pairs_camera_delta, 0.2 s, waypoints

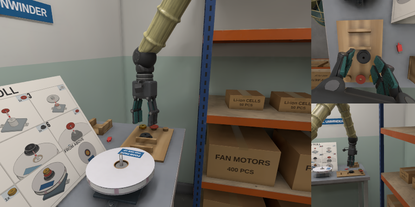R -41 61 708, 0 99 16, -86 -8 50, 56. Base. Camera 347, 0 -96 -28

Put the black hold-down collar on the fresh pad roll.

position x=-5 y=+3 z=+11 rotation rx=+5.2 ry=-4.6 rz=-1.0 | base forward=+0 left=+0 turn_left=+0.0
